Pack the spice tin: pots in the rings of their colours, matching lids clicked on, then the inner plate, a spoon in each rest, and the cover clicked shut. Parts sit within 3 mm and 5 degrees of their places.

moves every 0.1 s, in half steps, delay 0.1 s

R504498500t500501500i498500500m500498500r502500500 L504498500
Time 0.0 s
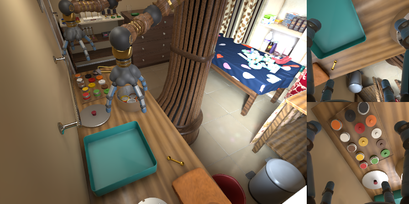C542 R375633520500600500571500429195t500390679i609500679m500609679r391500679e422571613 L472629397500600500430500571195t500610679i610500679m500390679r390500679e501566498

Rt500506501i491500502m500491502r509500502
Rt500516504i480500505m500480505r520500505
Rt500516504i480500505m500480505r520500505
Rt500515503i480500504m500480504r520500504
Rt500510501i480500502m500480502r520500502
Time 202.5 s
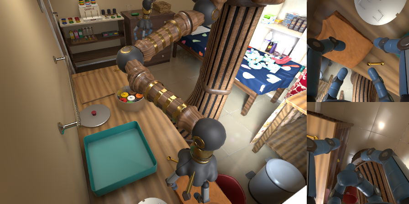C542 R483646620486599501598514489019t500436679i523500679m500474613r478499679e551522688 L533657310501600501406501467083t500557679i546500679m500454679r454500679e479581398

R528498557502516498500 L449528464498490502500t500487500i487500500m500513500r513500500
R518498536502512498500 L451530465498490502500t500487500i487500500m500513500r513500500
R510498517 L449530464498490502500t500487499i489500499m500511499r508500499
L451530465498490502500t500487499i493500499m500507499r507500499
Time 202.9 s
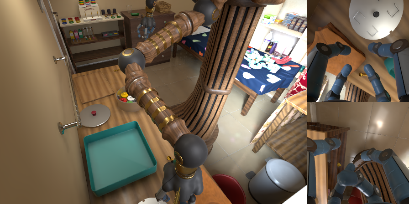C542 R487645629486599503597514480019t500436679i523500679m500474613r478499679e560521690 L521664302500600501409501459052t500540679i531500679m500469679r469500679e481583397

R502500502 L453532465498490502500t500487500
L453532467498490500500t500494497i488500495m500512495r513500495
L457532469498490500500t500499500i499500500m500501500r501500500e514504485
L461534472498490502500t500499500r499500500
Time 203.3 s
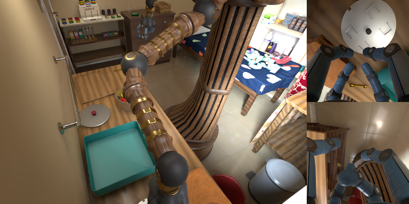C542 R487645629487599503597514480019t500436679i523500679m500474613r478499679e559521690 L510672295501600501412501452032t500530677i522500676m500478676r477500676e484584394

L465536474498492502500t500487495i487500493m500513493r513500493
L470536477498494502500t500500501i502500501m500498501r498500501
L478536484498494502500t500499500i497500499m500503499r502500500
L489536491t500493496i489500494m500511494r511500494
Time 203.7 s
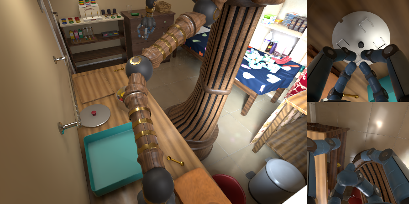C542 R487645629487599503597514480019t500436679i523500679m500474613r478499679e559521690 L503680290501600501415501447028t500526677i522500676m500478676r478500676e489587390

L494534495t500501501i506500502m500494502r495500502
L498528498r492500504
L500526500r488500506
L500522500m500495503
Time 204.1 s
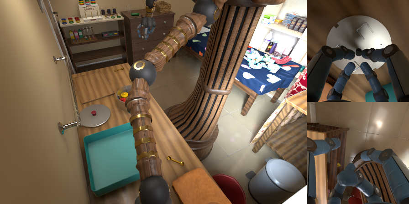C542 R487645629487599503597514480019t500436679i523500679m500474613r478499679e559521690 L502688289500600500415501447032t500527678i526500678m500474678r474500678e492591389

L502512500
hold
Li500500501
hold
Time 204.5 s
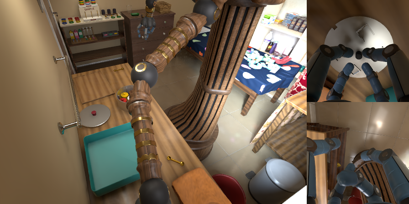C542 R487645629487599503597514480019t500436679i523500679m500474613r478499679e559521690 L502690288500600500415500447035t500527678i528500679m500473679r473500679e493592388

L502496502500498500500
hold
L500504502e500498500
L500514504e502502500
L500518504e504508500
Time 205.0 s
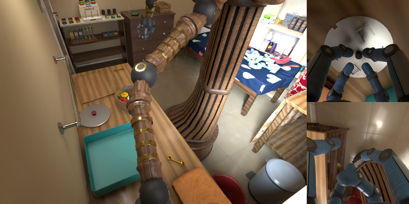C542 R487645629487599503597514480019t500436679i523500679m500474613r478499679e559521690 L501690289500600500416500446035t500527678i527500679m500473679r473500679e493592388

L502518502e506510501
L502512502e504506500
hold
L502500502
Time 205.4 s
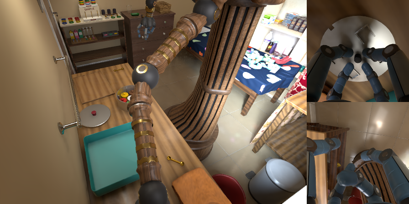C542 R487645629487599503597514480019t500436679i523500679m500474613r478499679e559521690 L501694289500600500416500446035t500527678i527500679m500473679r473500679e494593388

hold
hold
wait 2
L502496502
L502494504
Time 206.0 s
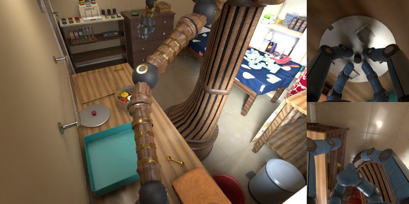C542 R487645629487599503597514480019t500436679i523500679m500474613r478499679e559521690 L501695289500600500416500446035t500527678i527500679m500473679r473500679e494593388

hold
hold
hold
L504498500t500496500i494500499m500506499r505500500
hold
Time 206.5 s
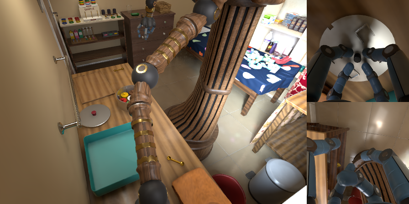C542 R487645629487599503597514480019t500436679i523500679m500474613r478499679e559521690 L501694289500600500416500446033t500526678i526500679m500474679r474500679e494593388

Lt500496500i495500500m500506500r505500500
Lt500496500i496500500m500505500r505500500
Lt500496500i496500500m500504500r505500500
Lt500496500i495500500m500505500r505500500
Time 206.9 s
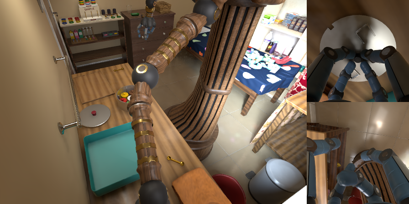C542 R487645629487599503597514480019t500436679i523500679m500474613r478499679e559521690 L501694289500600500416500446020t500521679i520500679m500481679r480500679e494593388

Lt500496500i495500500m500505500r506500500
Lt500496500i498500500m500505500r506500500
Lt500501500i501500500m500506500r506500500
Lt500497498i494500497m500505497r505500497
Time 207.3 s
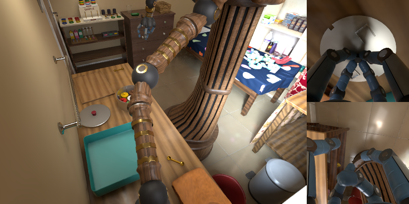C542 R487645629487599503597514480019t500436679i523500679m500474613r478499679e559521690 L501694289500600500416500446014t500518679i519500680m500484680r484500680e494593388

Lt500492495i485500492m500512492r513500492
Lt500488494i481500490m500515490r515500490
hold
Lr515500491
Lm500515491r516500491
